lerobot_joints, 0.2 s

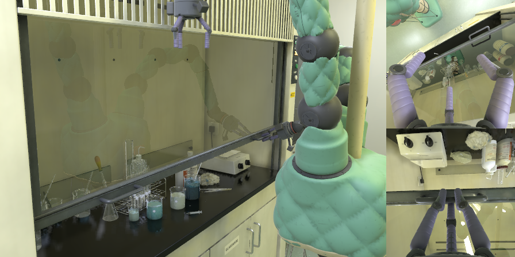R joints 58 24 30 94 -66 -48 -20, 504 -550 256, 90 -1 -44, -22 87 -45, 20. L joints -8 0 0 89 -20 94 7, 417 267 694, 0 0 -100, 0 100 0, 102. Torso joints 416. Camera -243 1191 670, 56 -81 -19, -82 -57 1
{"right_j1.pos": 57.7, "right_j2.pos": 24.4, "right_j3.pos": 29.5, "right_j4.pos": 94.1, "right_j5.pos": -65.8, "right_j6.pos": -47.7, "right_j7.pos": -20.3, "right_grip.pos": 19, "left_j1.pos": -8.1, "left_j2.pos": -0.1, "left_j3.pos": -0.2, "left_j4.pos": 89.0, "left_j5.pos": -19.7, "left_j6.pos": 93.8, "left_j7.pos": 7.2, "left_grip.pos": 100, "t1.pos": 415.8}

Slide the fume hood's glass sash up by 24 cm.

{"right_j1.pos": 56.6, "right_j2.pos": 14.9, "right_j3.pos": 26.4, "right_j4.pos": 100.5, "right_j5.pos": -69.8, "right_j6.pos": -46.2, "right_j7.pos": -12.9, "right_grip.pos": 0, "left_j1.pos": -7.9, "left_j2.pos": -0.5, "left_j3.pos": -0.2, "left_j4.pos": 89.5, "left_j5.pos": -19.7, "left_j6.pos": 93.5, "left_j7.pos": 7.0, "left_grip.pos": 100, "t1.pos": 416.7}
